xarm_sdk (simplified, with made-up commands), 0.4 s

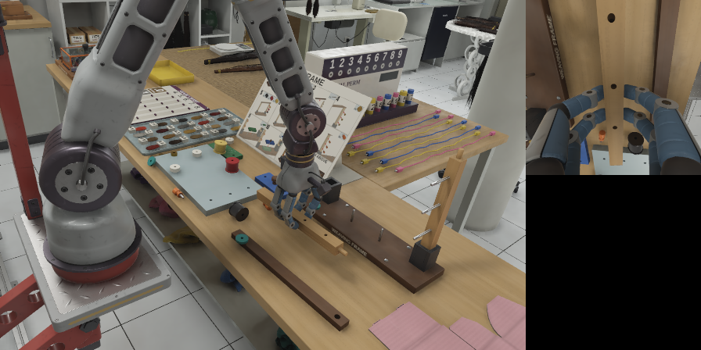R 678 -117 85, 10 1 -99, -99 -2 -10, 17, tips 19 -15 145, 18 17 146, -18 18 146, -18 -15 145. Base. Camera 119 -678 648, 54 67 -51, 81 -59 8
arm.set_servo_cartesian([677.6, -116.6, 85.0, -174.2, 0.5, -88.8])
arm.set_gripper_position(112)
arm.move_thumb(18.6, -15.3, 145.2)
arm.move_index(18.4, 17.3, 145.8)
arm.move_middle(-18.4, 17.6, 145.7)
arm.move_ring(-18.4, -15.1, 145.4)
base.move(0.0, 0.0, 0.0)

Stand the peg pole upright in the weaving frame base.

arm.set_servo_cartesian([720.7, -127.9, 129.8, -157.7, -14.8, -73.7])
arm.set_gripper_position(13)
arm.move_thumb(18.4, 18.7, 123.3)
arm.move_index(18.4, -34.6, 106.8)
arm.move_middle(-18.4, -31.8, 107.5)
arm.move_ring(-18.4, 34.0, 108.4)
base.move(0.0, 0.2, 0.0)
